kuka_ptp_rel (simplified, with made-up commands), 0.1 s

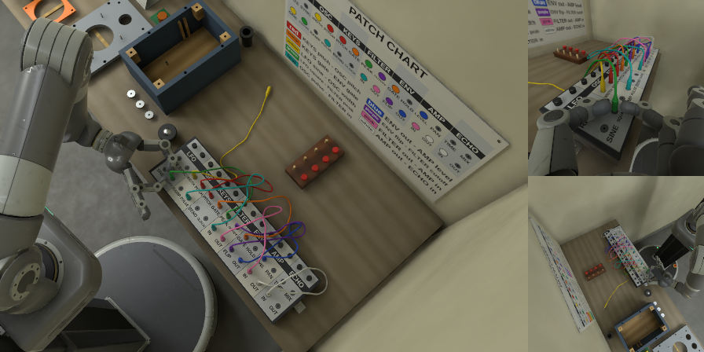R joints -20 65 24 121 139 -111 134, 413 23 74, 28 -90 -32, -96 -30 1, 13, tips 0 -19 158, 30 119 162, 0 17 160, -30 119 162. Torso joints 873. Base. Camera 311 -425 1184, 23 22 -95, 66 -75 -2

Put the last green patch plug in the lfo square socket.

PTP_REL {A1 0.21, A2 -0.43, A3 -0.08, A4 0.32, A5 -0.05, A6 0.20, A7 0.03}
GRIP(12.1)
